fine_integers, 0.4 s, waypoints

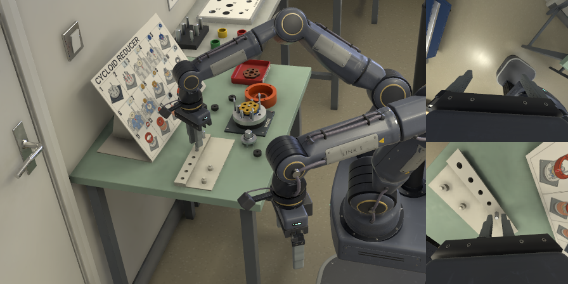R 585 -10 49, 0 0 -100, 86 -51 0, 19. L 202 461 200, 0 0 -100, 47 -88 0, 110. Base. Camera -10 1367 1186, 29 -74 -61, -95 -30 -9
58472,-1047,4913,-27283,-15546,-1,1905,20241,46131,19977,30422,7656,14,11000,0,0,0

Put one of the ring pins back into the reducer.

58469,-1012,4759,-27253,-15534,-27,5,20237,46117,19984,30426,7658,12,11000,5,-4,-4
